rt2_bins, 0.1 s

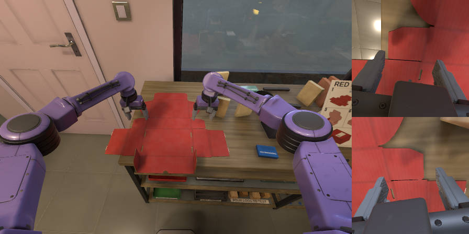R 645 -135 840, 0 9 -100, 7 -99 -9, 80. L 646 194 841, 0 -9 -100, -7 -99 9, 80. Base. Head 0 47. Camera 131 0 1393, 68 0 -73, 0 -100 0

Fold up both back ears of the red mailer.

0 128 131 118 128 128 126 38 130 130 117 128 128 126 38 128 128 128 128 128
